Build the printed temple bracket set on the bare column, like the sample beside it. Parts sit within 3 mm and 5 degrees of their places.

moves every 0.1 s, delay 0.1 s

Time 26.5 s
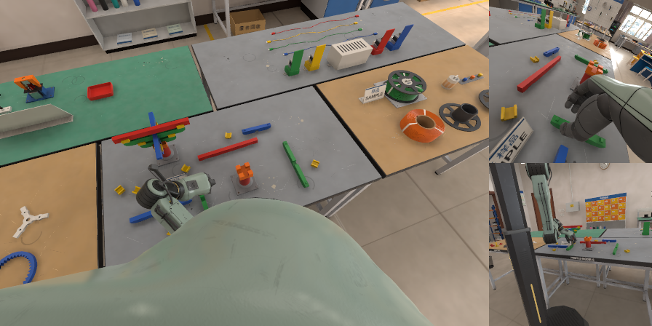C560 R453702334490597524592500539034t519530649i531582650m508582650r486548580e494665248 E510560

R499518502
R499518502500499501500t500503500i500499500m500498500
R499515502t500506500i500495500m500495500
R500511502t500506500m500495500
R500506501t500506500i500495500m500495500
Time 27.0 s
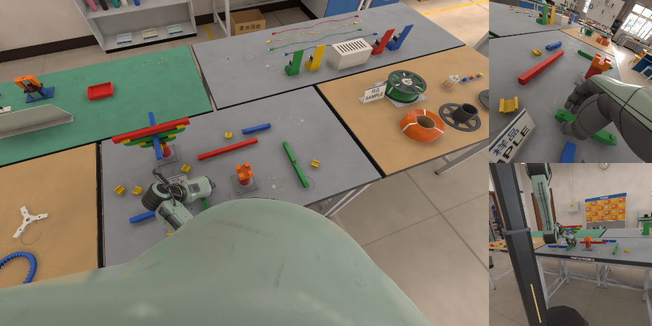C560 R452711335489597524592501539027t519533649i531579650m508579650r486548580e495665248 E510560

Rt500505500i500495500m500495500
Rt500505500i500495500m500495500
Rt500505500i500495500m500495500
Rt500501500i500499500m500494500
Rt500507498i500497499m500497499
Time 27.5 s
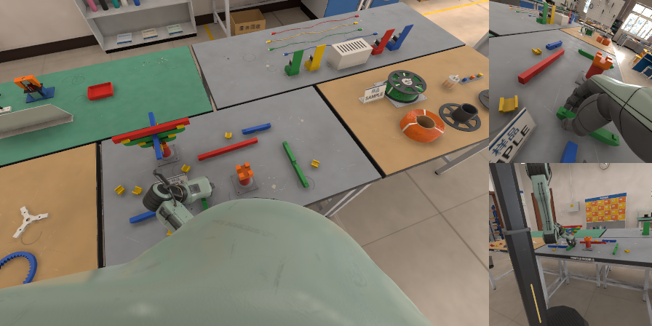C560 R452712335489597524592501539015t520539650i531573650m508573651r486548580e495665248 E510560

Rt501517494i499493497m500494496r500501497
Rt503526490i498489496m499491494r500500496
Rt503526490i498488496m499489494
Rm499487495r500500497
Ri498487496r500500497
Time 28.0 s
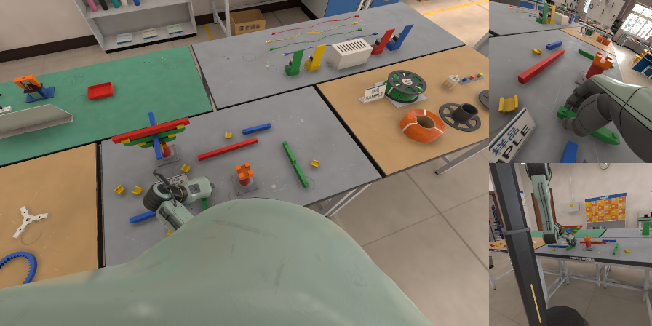C560 R452712335489597524592501539012t520542648i531573650m508573650r487548576e495665247 E510560

Rr500500497
R500498500t503524491m499487494r500501497
R500491499r500501497
R501481498
R504473497500497499500r500501497
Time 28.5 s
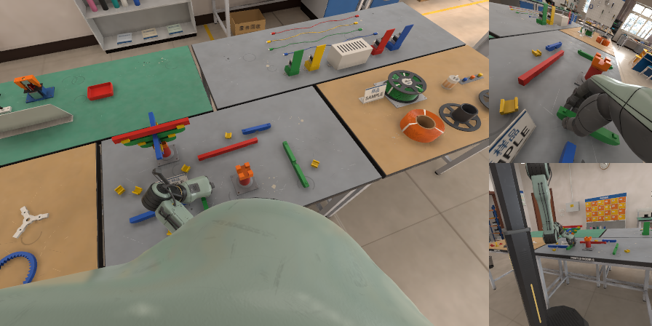C561 R452709335489597524592501539012t519541648i531573650m508572650r486549571e495665247 E510560

R507468498500494499500
R511464501500489500500
R514462503500484500500r500501498
R516464503501482500500
R516467504501482500500
